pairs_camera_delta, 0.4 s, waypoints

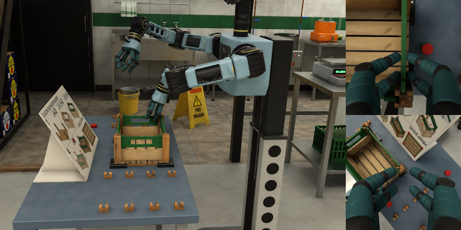R -221 -218 1745, -30 94 -14, -83 -19 52, 20, tips 19 -18 131, 19 18 131, -19 18 131, -19 -18 131. L -101 11 1777, -39 89 23, -11 -29 95, 7, tips 19 12 129, 19 -11 129, -19 -11 129, -19 12 129. Base. Camera 665, 2 -95 -30

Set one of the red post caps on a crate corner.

R: position x=+0 y=+0 z=+0 rotation rx=+0.1 ry=+0.0 rz=+0.1 grip=+1 thumb thumb_x=+0 thumb_y=+1 thumb_z=+0 index index_x=+0 index_y=+0 index_z=+0 middle middle_x=+0 middle_y=+0 middle_z=+0 ring ring_x=+0 ring_y=+0 ring_z=+0 | L: position x=+0 y=+0 z=+0 grip=+11 thumb thumb_x=+0 thumb_y=+6 thumb_z=+2 index index_x=+0 index_y=-6 index_z=+2 middle middle_x=+0 middle_y=-6 middle_z=+2 ring ring_x=+0 ring_y=+5 ring_z=+1 | base forward=+0 left=+0 turn_left=+0.0
